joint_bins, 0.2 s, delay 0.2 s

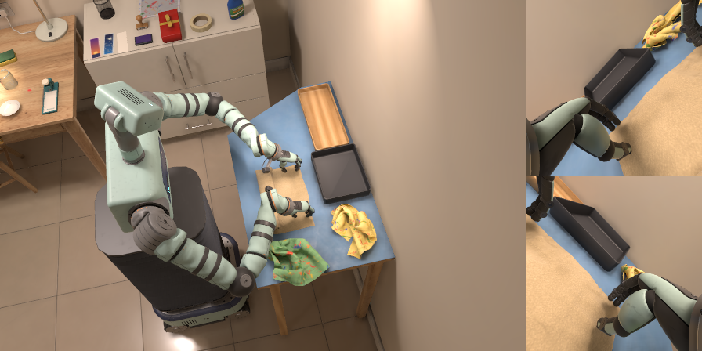R joints 47 39 -53 105 50 -92 95, 514 -120 33, 3 3 -100, 100 -2 3, 31, tips 13 18 105, 18 61 105, 4 61 105. L joints 50 33 -55 100 50 -94 95, 521 79 35, 3 -2 -100, -100 1 -3, 31, tips 12 -17 105, 18 -61 106, 4 -61 106. Torso joints 283. Base. Camera 356 -901 1616, 3 53 -85, 98 -20 -9

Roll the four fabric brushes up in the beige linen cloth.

128 128 128 128 128 127 128 98 128 128 128 128 128 128 128 128 128 128 129 128 127 129 129 126 97 128 128 128 128 128 128 128 128 128 128 128 128 128
